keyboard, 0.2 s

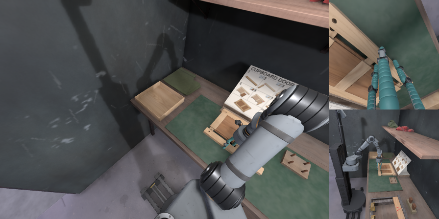R 399 728 255, -2 100 -1, -70 -2 -71, 60. Base. Camera 1589, 0 80 60, 100 0 0

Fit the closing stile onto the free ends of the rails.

> f1 x11
